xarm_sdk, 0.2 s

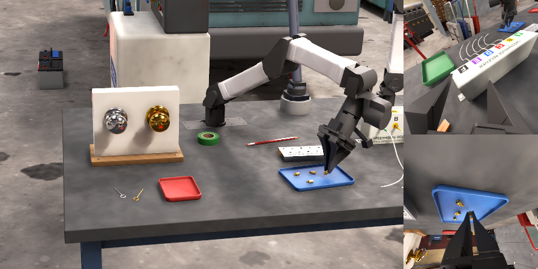R 495 -120 848, 20 -54 -82, 89 45 -8, 8. L 274 364 933, 79 -49 -37, -61 -68 -41, 75. Camera 1931 -910 1603, -88 27 -39, 28 96 3
right.set_servo_cartesian([494.8, -120.1, 847.5, -174.1, 34.9, 120.5])
right.set_gripper_position(87)
left.set_servo_cartesian([273.6, 364.2, 933.3, -132.0, -56.5, -85.1])
left.set_gripper_position(850)

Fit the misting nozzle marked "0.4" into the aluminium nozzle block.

right.set_servo_cartesian([479.9, -125.3, 857.7, -173.1, 27.1, 119.4])
right.set_gripper_position(0)
